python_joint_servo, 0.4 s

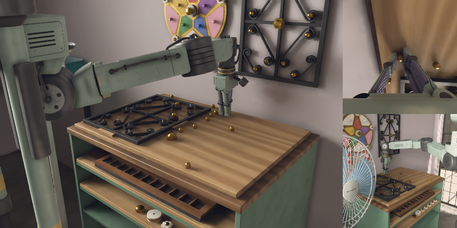R joints 37 100 -102 65 103 -80 -64, 886 -65 35, 7 0 -100, -100 0 -7, 15. Torso joints 619. Base. Camera -136 -697 477, 70 62 -36, 66 -75 -2
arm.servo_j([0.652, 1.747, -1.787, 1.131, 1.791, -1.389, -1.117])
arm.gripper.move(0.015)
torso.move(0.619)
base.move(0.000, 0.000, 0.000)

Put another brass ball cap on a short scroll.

arm.gripper.move(0.009)
